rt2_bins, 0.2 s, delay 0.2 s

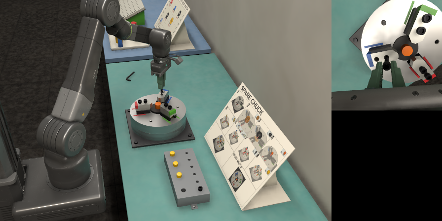R 477 395 187, 0 0 -100, -61 -79 0, 15. Base. Camera 195 -969 1051, 17 79 -59, 98 -22 0

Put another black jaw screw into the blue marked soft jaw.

0 128 128 119 128 128 128 255 128 128 128
